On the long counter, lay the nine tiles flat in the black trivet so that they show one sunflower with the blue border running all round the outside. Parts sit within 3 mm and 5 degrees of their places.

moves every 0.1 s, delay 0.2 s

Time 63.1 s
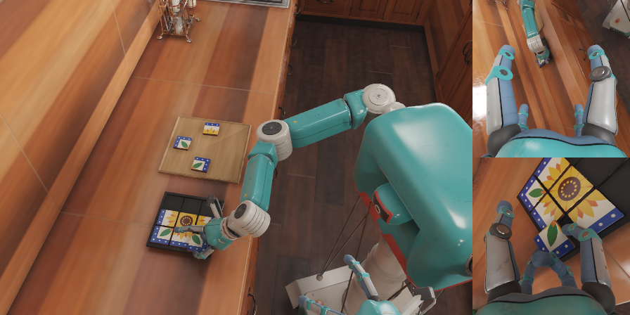C551 R476757383437577511575564486045t500424622i531500625m500483579r469500626e528723447 L544674312466567566592537510126t500573623i573500623m500427623r427500623e602699269

hold
hold
R501501500
R501504500
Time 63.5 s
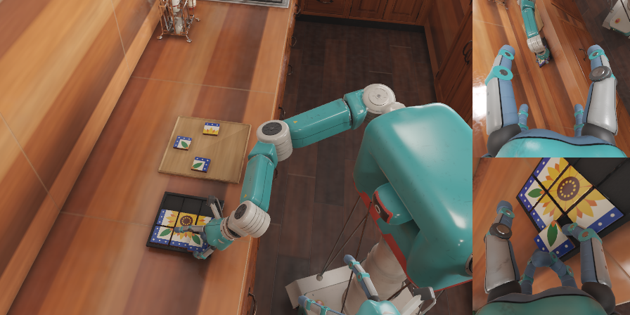C551 R476757383437577512575564485045t500424622i531500625m500483579r469500626e528724447 L544674312466567566592537510126t500573623i573500623m500427623r427500623e602699269

R501505500
R501504500
R502502501
R501501501
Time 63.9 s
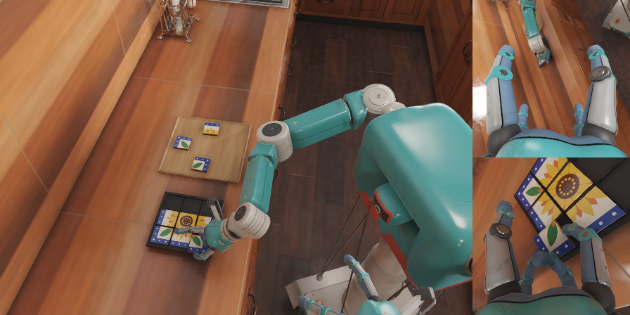C551 R476759383437577512575564485045t500424622i531500625m500483579r469500626e528724447 L544674312466567566592537510126t500573623i573500623m500427623r427500623e602699269

hold
hold
hold
Ri506500500r494500500
